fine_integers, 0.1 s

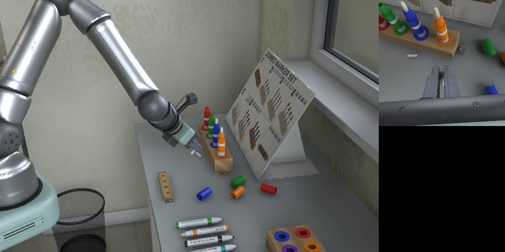R 526 -164 109, 64 3 -77, -8 -99 -10, 6. Base. Camera -209 -1051 763, 56 69 -46, 77 -64 -2
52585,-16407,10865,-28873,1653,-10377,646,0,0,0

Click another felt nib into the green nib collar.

57263,-13185,13099,-27527,1002,-13637,21,-12,7,-1
